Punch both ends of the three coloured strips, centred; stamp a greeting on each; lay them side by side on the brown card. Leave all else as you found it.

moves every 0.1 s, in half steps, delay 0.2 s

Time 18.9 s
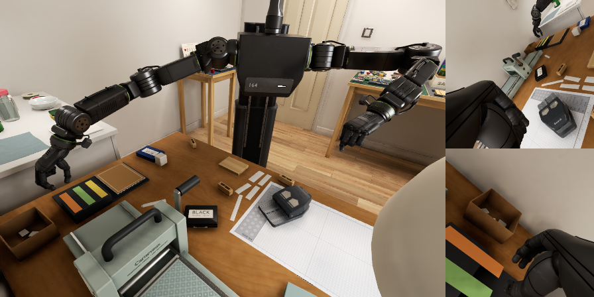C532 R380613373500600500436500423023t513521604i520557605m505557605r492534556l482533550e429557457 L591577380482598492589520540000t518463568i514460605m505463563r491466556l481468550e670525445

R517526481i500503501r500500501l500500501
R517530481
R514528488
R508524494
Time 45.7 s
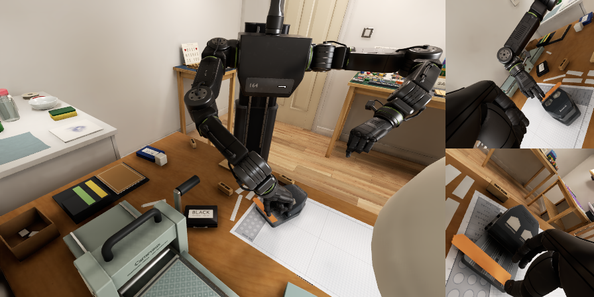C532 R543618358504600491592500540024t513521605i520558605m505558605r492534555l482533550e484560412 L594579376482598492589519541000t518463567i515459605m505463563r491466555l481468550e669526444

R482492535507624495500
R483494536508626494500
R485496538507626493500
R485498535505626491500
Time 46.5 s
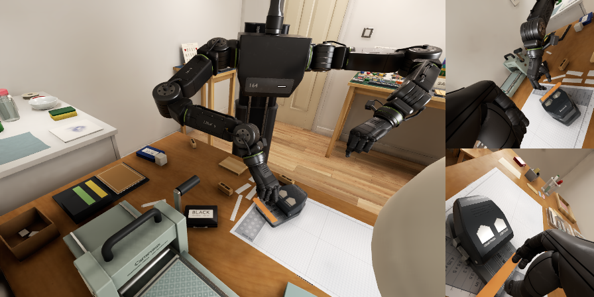C532 R537616368498600500557501418024t513521605i520558605m505557605r492534555l482533550e458562424 L594579376482598492589519541000t518463567i515459605m505463563r491466555l481468550e669526444

R493502526501590496500e538430443
R493504526500590497500e560342403
R486506525501594499500e592298395
R474504523500602500500e622310416
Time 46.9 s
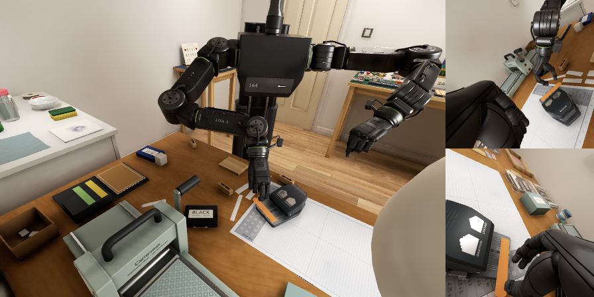C532 R536616373504600500498500400024t513521605i520558605m505557605r492534555l482533550e463565423 L594579376483598492589519541000t518463567i515459605m505463563r491466555l481468550e669526443

R469502523499612501500e642342444 Le500500500
R473500524497614503500e637388467
R477498522497600503500e614426484
R485496516497574503500e578458495
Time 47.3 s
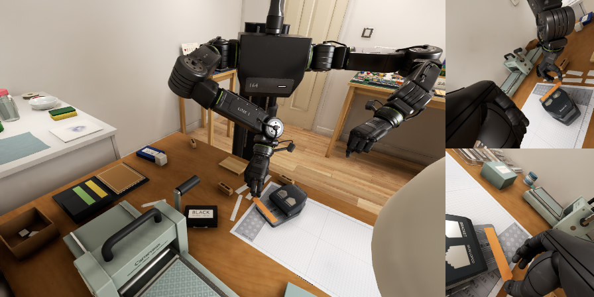C532 R534618378506600498446502416024t513521605i520558605m505557605r492534555l482533550e479535408 L594579376483598492589519541000t518463567i515459605m505463563r491466555l481468550e669526444

R491498510499542501500e545484498
R496498504
hold
R499498501500502500500
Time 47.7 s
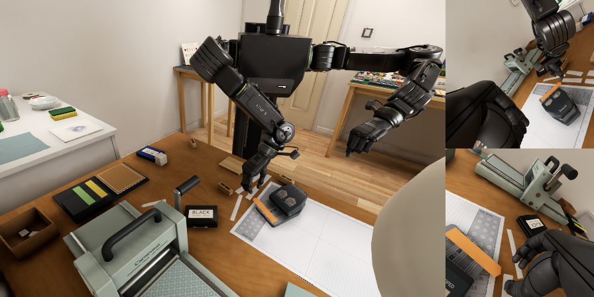C532 R531618381504600494413500450024t513521605i520558605m505557605r492534555l482533550e494526406 L594579376482598492589519541000t518463567i515459605m505463563r491466555l481468550e669526443

hold
hold
R504512490500504500500
R509524478500508500500
R511532475500510500500
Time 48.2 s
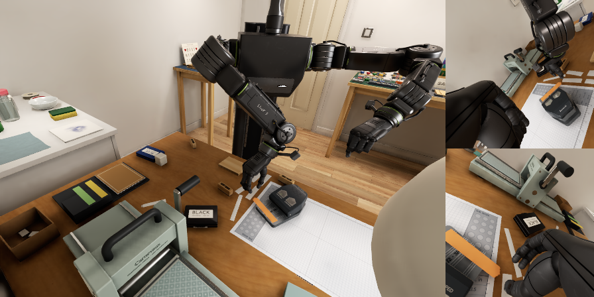C532 R531618381503600494412500453024t513521605i520558605m505557605r492534555l482533550e495525406 L594579376482598492589519541000t518463567i515459605m505463563r491466555l481468550e669525443

R509530481500508500500
R504528490
R501524496
R499516499
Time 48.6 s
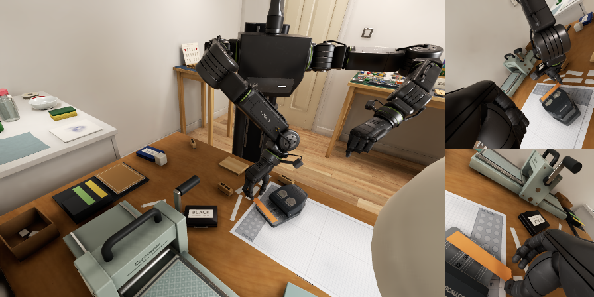C532 R533622377503600494410500457024t513521605i520558605m505557605r492534555l482533550e498530405 L594579376482598492589519541000t518463567i515459605m505463563r491466555l481468550e669525443

Rt500503500i500497500m500497500
Rt500505500i500495500m500495500
Rt500505500i500495500
Rt500502500i500499500m500499500
